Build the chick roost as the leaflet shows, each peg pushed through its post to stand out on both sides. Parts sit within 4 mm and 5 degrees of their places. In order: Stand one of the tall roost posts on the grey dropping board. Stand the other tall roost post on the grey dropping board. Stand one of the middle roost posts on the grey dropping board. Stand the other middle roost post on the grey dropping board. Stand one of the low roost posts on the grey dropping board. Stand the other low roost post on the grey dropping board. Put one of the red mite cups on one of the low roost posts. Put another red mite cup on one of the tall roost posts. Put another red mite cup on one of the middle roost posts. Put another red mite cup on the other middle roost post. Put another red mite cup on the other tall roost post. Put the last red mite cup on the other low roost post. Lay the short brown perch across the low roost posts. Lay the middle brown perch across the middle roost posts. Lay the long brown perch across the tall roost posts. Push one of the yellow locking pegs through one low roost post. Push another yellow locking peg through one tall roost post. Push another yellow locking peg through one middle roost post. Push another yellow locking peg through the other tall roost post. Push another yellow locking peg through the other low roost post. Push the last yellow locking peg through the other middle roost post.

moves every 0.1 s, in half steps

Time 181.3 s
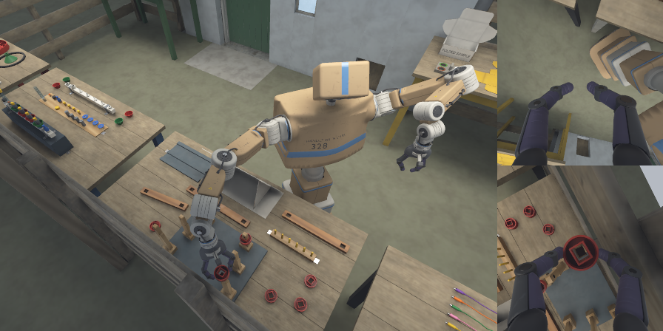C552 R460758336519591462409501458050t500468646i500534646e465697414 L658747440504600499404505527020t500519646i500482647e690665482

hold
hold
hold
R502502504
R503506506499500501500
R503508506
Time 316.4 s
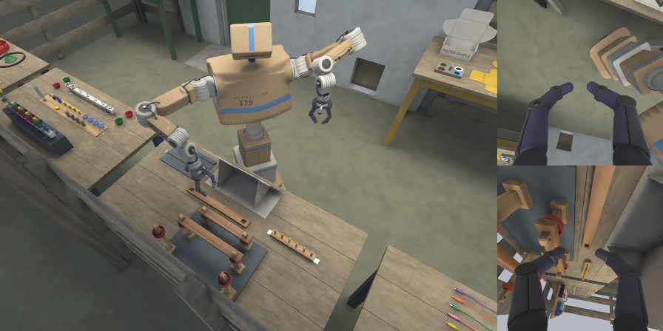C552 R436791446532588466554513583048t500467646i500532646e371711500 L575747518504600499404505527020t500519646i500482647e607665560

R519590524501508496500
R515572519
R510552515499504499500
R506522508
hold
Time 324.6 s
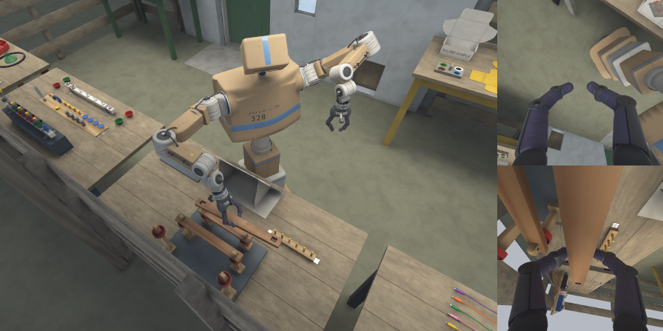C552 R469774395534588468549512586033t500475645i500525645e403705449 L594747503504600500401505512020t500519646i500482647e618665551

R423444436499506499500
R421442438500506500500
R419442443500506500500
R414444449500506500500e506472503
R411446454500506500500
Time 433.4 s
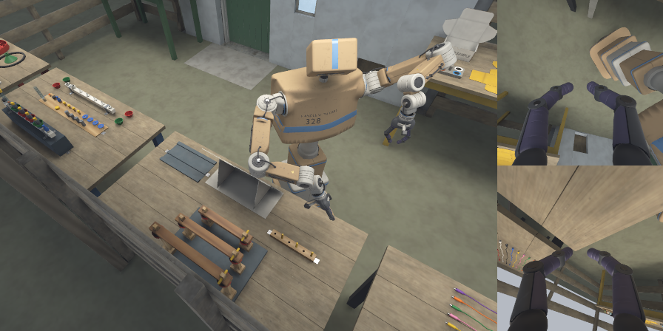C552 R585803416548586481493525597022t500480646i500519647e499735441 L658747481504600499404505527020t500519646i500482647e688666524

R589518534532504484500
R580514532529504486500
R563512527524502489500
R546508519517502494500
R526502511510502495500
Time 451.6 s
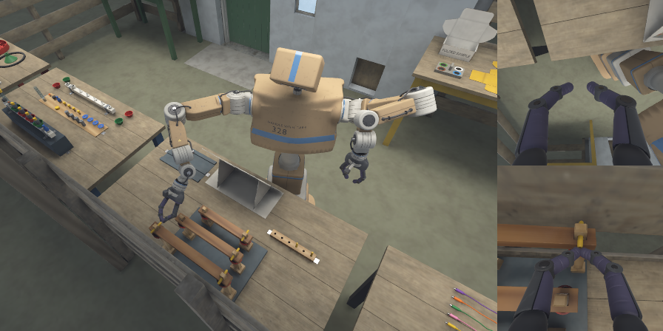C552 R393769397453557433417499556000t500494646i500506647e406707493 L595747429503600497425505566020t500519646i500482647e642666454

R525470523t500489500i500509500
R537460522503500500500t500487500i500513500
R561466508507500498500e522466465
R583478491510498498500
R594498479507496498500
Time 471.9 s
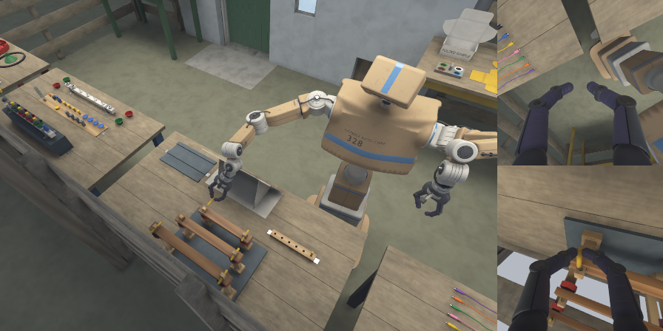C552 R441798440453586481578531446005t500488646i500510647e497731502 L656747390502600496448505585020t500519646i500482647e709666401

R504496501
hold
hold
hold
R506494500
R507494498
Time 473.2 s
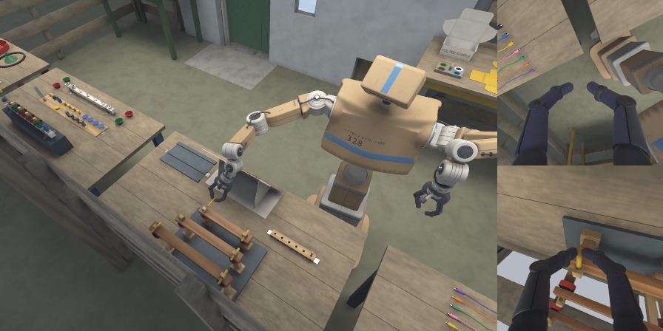C552 R441798439453586481578531446005t500488646i500510647e498731501 L656747390502600496448505585020t500519646i500482647e708666401

R500498494
R500496494
R497496494
R498496493
R500496494
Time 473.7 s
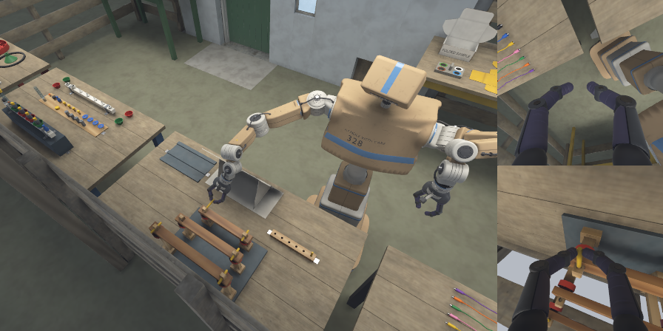C552 R440799437453586481578531446005t500488646i500510647e498731498 L656747390502600496448505585020t500519646i500482647e708666401

R500496494
R498496496
R498496496
R498496496
R500496494
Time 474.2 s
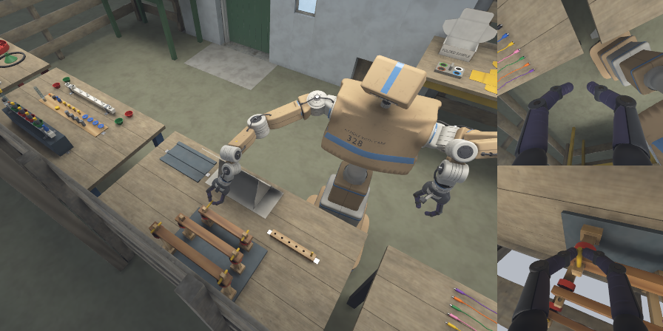C552 R439799435453586481578531446005t500488646i500510647e499730495 L656747390502600496448505585020t500519646i500482647e708666401

R500496494
R500496494
R498496493
R497494492
R497496492
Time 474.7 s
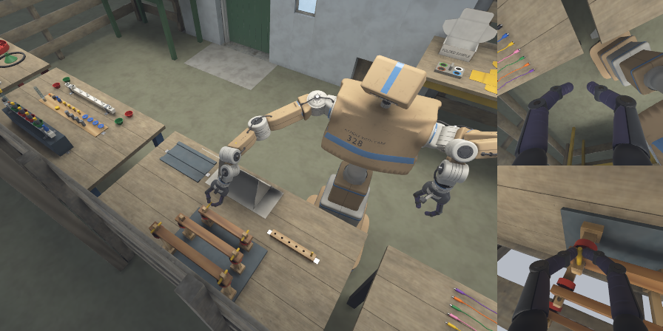C552 R437799433453586481578531446005t500488646i500510647e500730492 L656747390502600496448505585020t500519646i500482647e708666401

R498496493
R498496496499500501500
hold
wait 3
Ri500490496
Rt500503499i500495498
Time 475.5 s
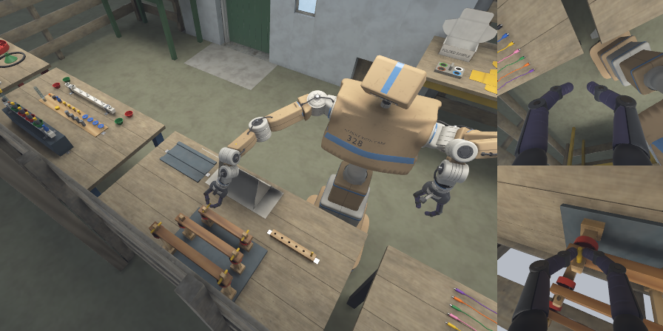C552 R436799431453586481578531446005t500488645i500510647e501730490 L656747390502600496448505585020t500519646i500482647e709666401

Rt500499500i500501500
Rt500497500i500502500
Rt500496500i500504500
Rt500496500
Rt500498500i500504500
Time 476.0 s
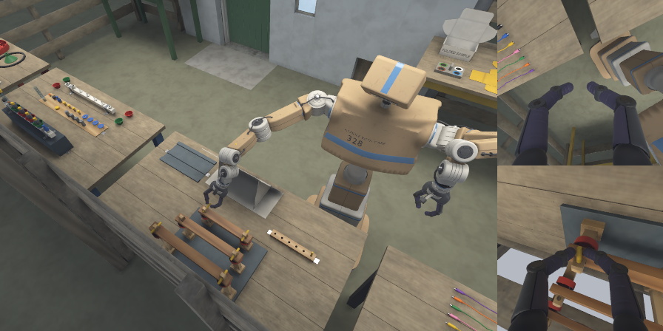C552 R436799431453586481578531446013t500484646i500514647e501730490 L656747390502600496448505585020t500519646i500482647e708666401

hold
hold
R509496508
R515496517
R519496526
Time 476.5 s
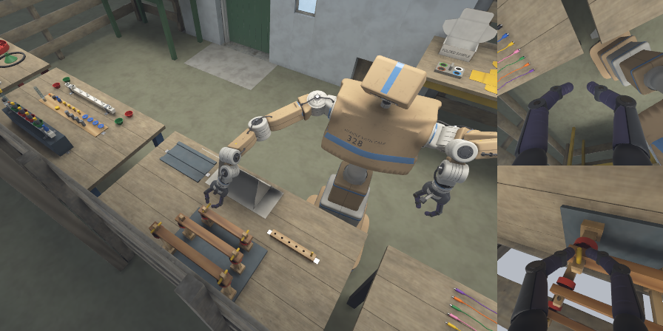C552 R437799433452586481578531446016t500483646i500516647e500730492 L656747390502600496448505585020t500519646i500482647e708666401

R519496529
R515496522
hold
R506496503
Ri500498500
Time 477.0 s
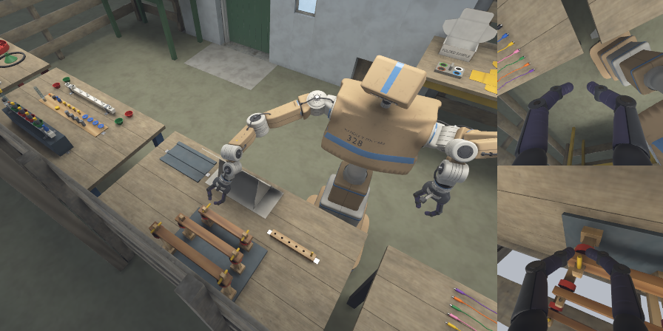C552 R440799437453586481578531446016t500483646i500516647e498731498 L656747390502600496448505585020t500519646i500482647e709666401

Rt500504500i500495500
Ri500495500
Rt500504501i500494500
Rt500504501i500494500
Rt500505500i500494500
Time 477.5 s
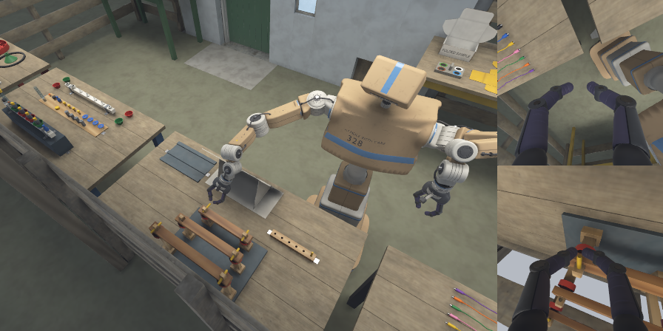C552 R440799437453586481578531446005t500488647i500510647e498731498 L656747390502600496448505585020t500519646i500482647e708666401

Rt500506500i500494500
R501496496t500502499i500497499
R495496487t500506498i500492497
R491496483t500505498i500493497
R491494483
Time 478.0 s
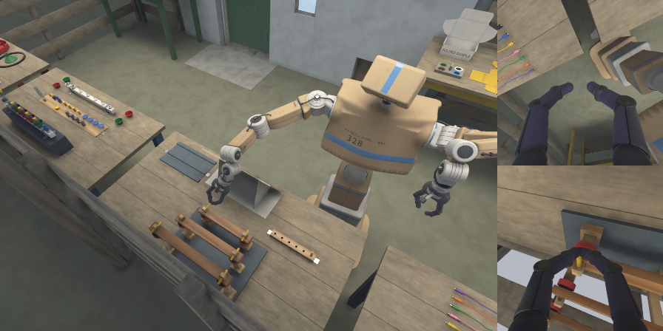C552 R438799434453586481578531446000t500493646i500505647e499730495 L656747390502600496448505585020t500519646i500482647e708666401

R494494489
R497494492t500507497i500489495
R501498496500500500500t500509496i500487494
hold
hold
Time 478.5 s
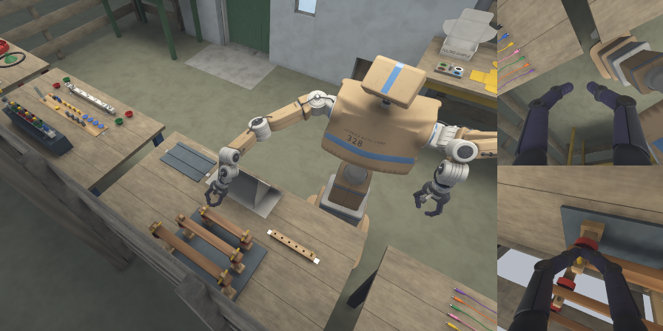C552 R437799432453586481578531446000t500493646i500505647e500730491 L656747390502600496448505585020t500519646i500482647e708666401

R503494503i500488494
R509492508
R513486515
R519472518
R522460515
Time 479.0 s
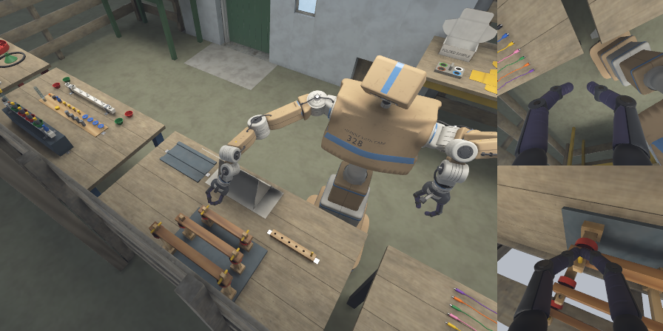C552 R438797434453586481578531446000t500493646i500505647e499729495 L656747390502600496448505585020t500519646i500482647e709666401

R516466509
Rt500503499i500494498
R504496501500500500500i500495498
hold
R504496501t500503498
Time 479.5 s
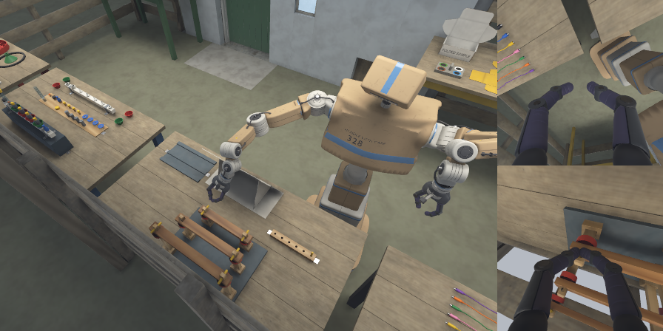C552 R440793435453586481578531446000t500493646i500506647e498728497 L656747390502600496448505585020t500519646i500482647e708666401

R507494498i500495498
R525490485499492504500t500499499i500500499
R546486469497482506500t500492500i500509500
R567484453496474507500t500487500i500514500
R582480440496470507500i500513500
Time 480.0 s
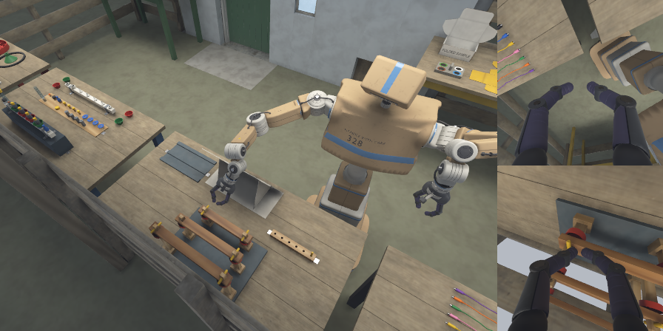C552 R447791429452584474582533454010t500485646i500512647e498729498 L656747390502600496448505585020t500519646i500482647e709666401

R589482435496468507500t500494500
R592484435496468504500
R593488440496468502500i500501500e508504477
R595490441497470500500e509500470
R595492441497470500500t500501500i500499500
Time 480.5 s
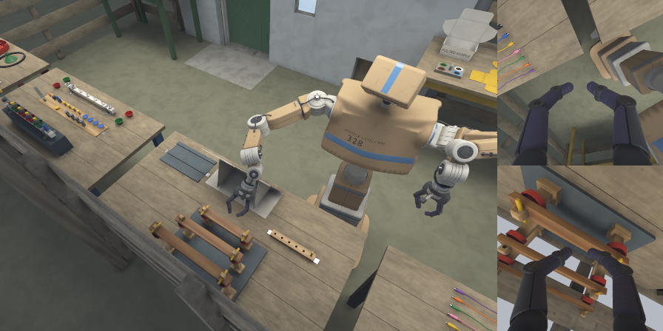C552 R470788411458581459591535477023t500480646i500520647e499731494 L656747390502600496448505585020t500519646i500482647e708666401

R596496442499472499500
R596498445498472496500
R596500448500474494500
R598502449498474493500
R601506452498474493500
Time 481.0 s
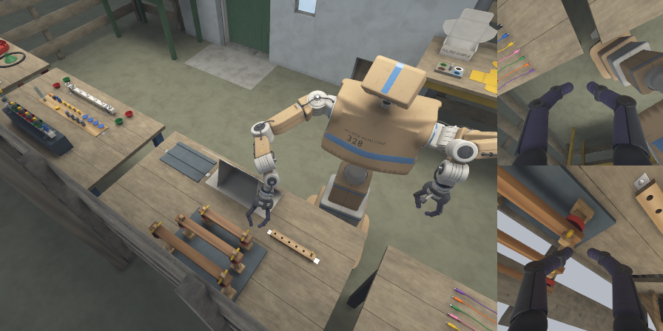C552 R495789396472582450595532499022t500481646i500519647e504733484 L656747390502600496448505585020t500519646i500482647e708666401

R601512455498476490500
R602514456500476489500
R599518462501478487500
R602522465500478486500
R602526468501478484500
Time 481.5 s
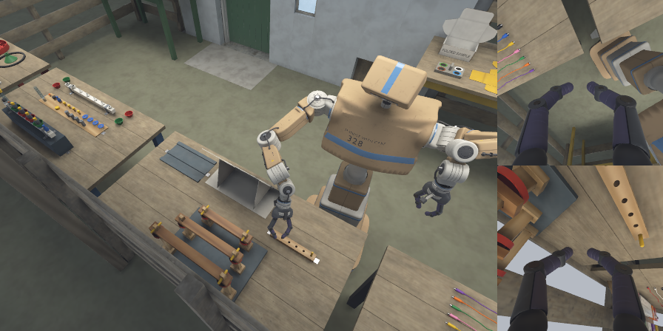C552 R521793385491584446596523518022t500481646i500519647e511737474 L656747390502600496448505585020t500519646i500482647e708666401

R600528470500478483500
R600532476500480483500
R599536480499480480500
R589536488501482482500
R580536491500484483500
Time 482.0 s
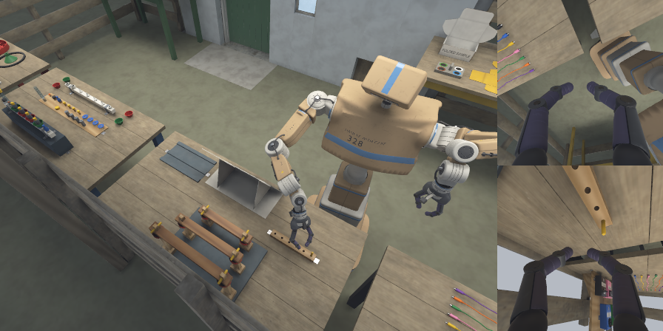C552 R546803378513584447593508536022t500481646i500519647e520743467 L657747390502600496448505585020t500519646i500482647e709666401

R565532495500488486500
R547524500500490489500
R527512504498494493500
hold
hold
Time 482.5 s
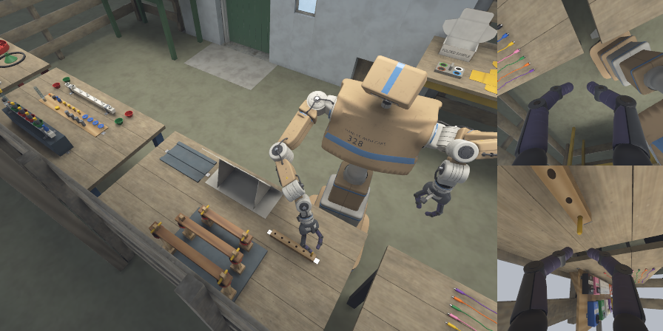C552 R557808377524582448591500542022t500481646i500519647e524747466 L657747390502600496448504585020t500519646i500482647e709666401

hold
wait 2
R499498504
R497498506
hold
hold
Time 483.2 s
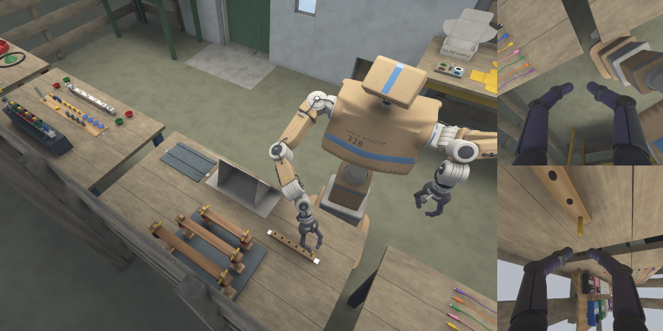C552 R557808377524582448591500542022t500481646i500519647e524747466 L657747390502600496448504585020t500519646i500482647e709666401

hold
R499516501501500499500
R499536501
R499542501
R500532503
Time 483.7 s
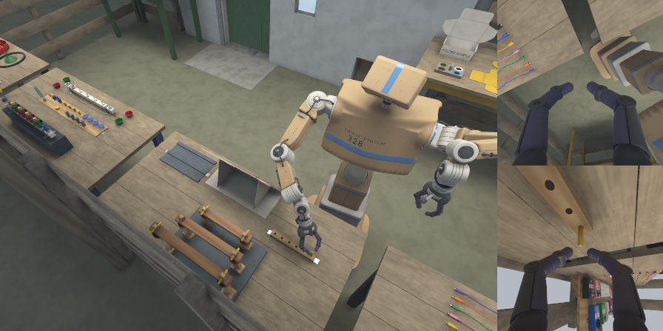C552 R556815377525582448591499542022t500481646i500519647e525749466 L657747390502600496448504585020t500519646i500482647e709666401

R500526503
R500520503
R500512503
R500504503
hold
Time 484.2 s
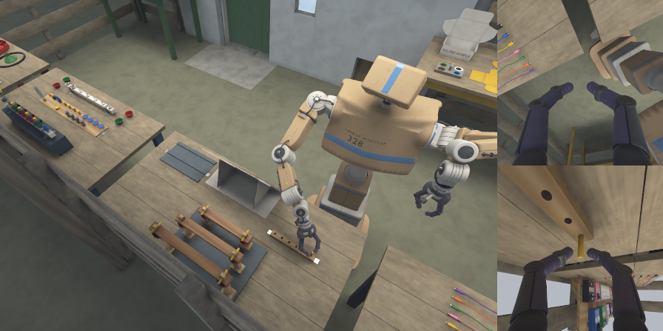C552 R556820377524582448591500542022t500481646i500519647e527751466 L657747390502600496448504585020t500519646i500482647e709666401

hold
R502498504t500505500i500495500
hold
R500498503t500505500i500495500
Rt500505500i500495500
Rt500505500i500495500
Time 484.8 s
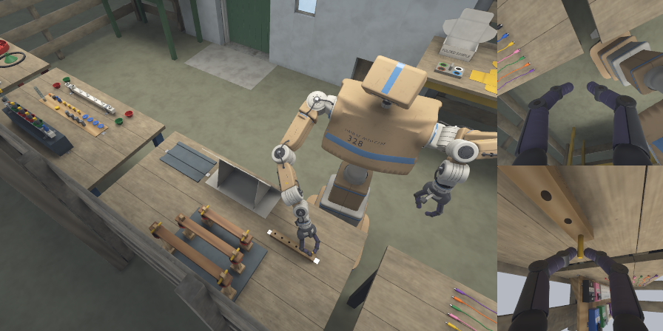C552 R556820377524582448591500542009t500487646i500513647e527751466 L657747390502600496448504585020t500519646i500482647e709666401

Rt500505500i500495500
Rt500501499i500497499
Rt500504498i500492497
Rt500507496i500488494
hold
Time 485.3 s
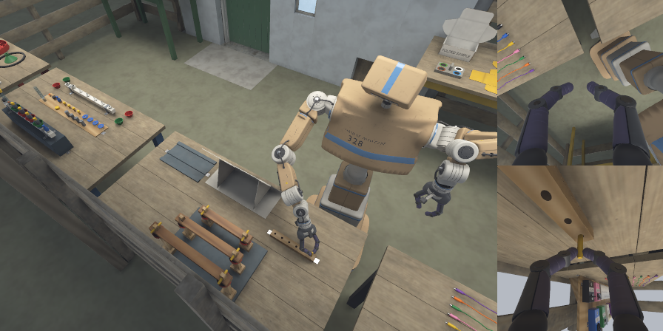C552 R556820377524582448591500542005t500489646i500511646e527751466 L657747390502600496448504585020t500519646i500482647e709666401

Rt500508497i500489495
R500490503
R500484503
R500478503
R500474503
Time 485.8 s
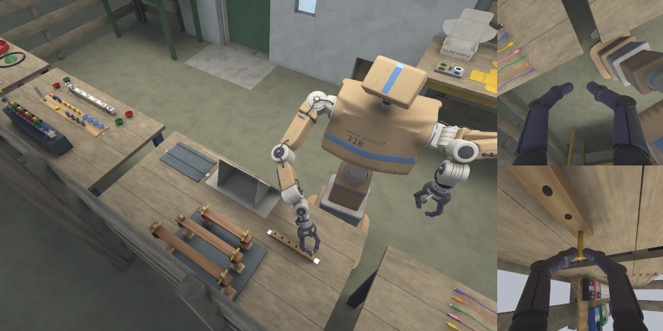C552 R556817377524582448591500542005t500489646i500511646e526750466 L657747390502600496448504585020t500519646i500482647e709666401

R500466503
R500464503
R502474504
hold
hold
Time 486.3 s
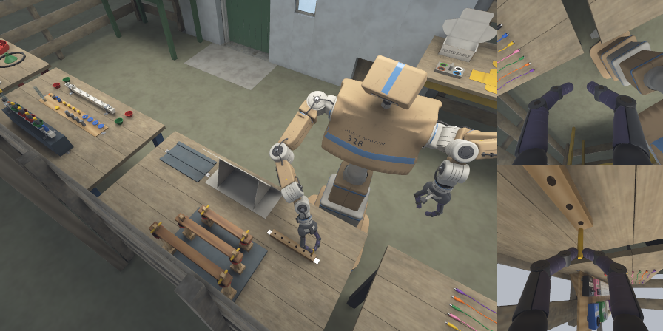C552 R556812377524582448591500542005t500489646i500511646e525748466 L657747390502600496448504585020t500519646i500482647e709666401

hold
R502486507499494507500
R502474513498486514500
R500464517495480523500
R499462518494478527500
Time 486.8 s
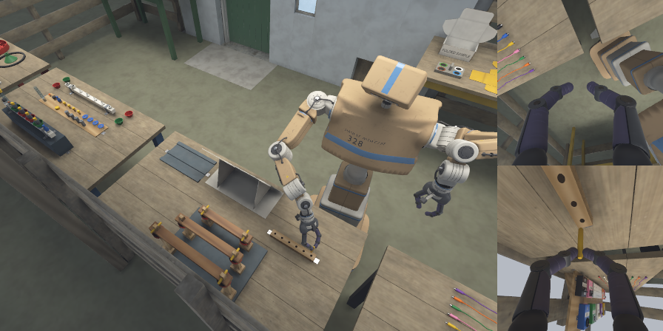C552 R556807379520583448585511551005t500489646i500511646e523746466 L657747390502600496448504585020t500519646i500482647e709666401

R498458517492476528500
R498460517495474528500
R495464517495474528500
R496464516495474528500
R496466516495476528500
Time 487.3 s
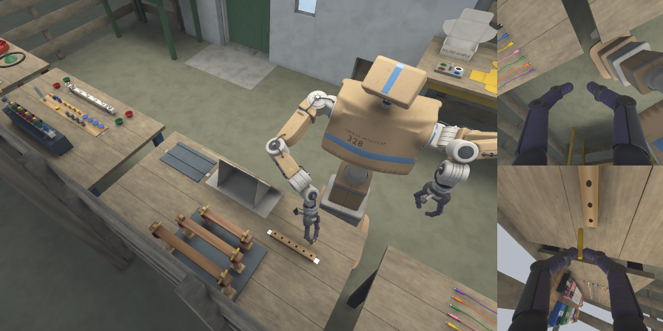C552 R555798383510584447566534567005t500489646i500511646e520739466 L657747390502600496448504585020t500519646i500482647e709666401

R496466513495476528500
R495466514497474530500
R495466514497474530500
R493468513497474530500
R493470513497476530500
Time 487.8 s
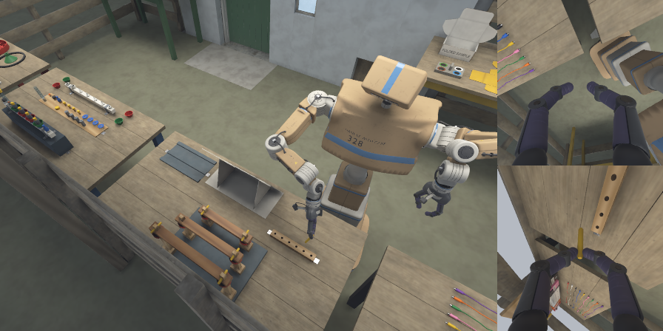C552 R553790385500584446538550578005t500489646i500511646e518732464 L657747390502600496448504585020t500519646i500482647e709666401

R490472513498476528500e500468492
R492470512498476528500e497456492
R492472512499476530500e498452490
R492472512499474530500e503452491
R489474512499474530500e500450494
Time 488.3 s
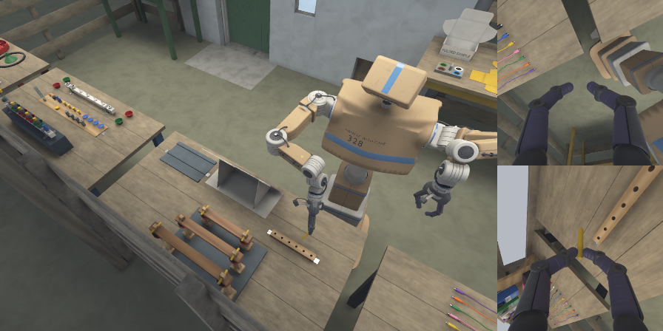C552 R551783388491582443506557582005t500489646i500511646e518722462 L657747390502600496448504585020t500519646i500482647e708666401

R488474510499476530500e503450494
R488476510499476530500e504452496
R490476510499476530500e507454493
R489480509501478528500e510458493
R490480507501480525500e508468494
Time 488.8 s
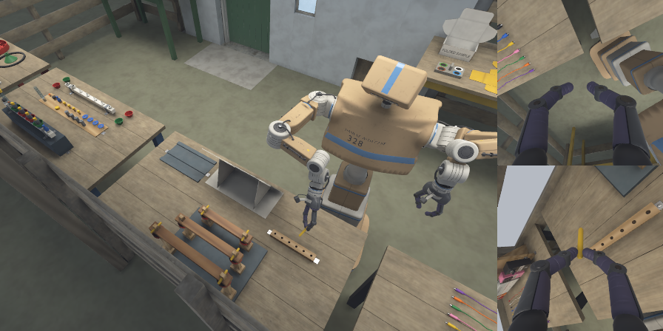C552 R547778389482578440474555580005t500489646i500511646e519710461 L657747390502600496448504585020t500519646i500482647e708666401

R492484506501484520500
R493488507499488516500
R494492506500494508500
hold
hold
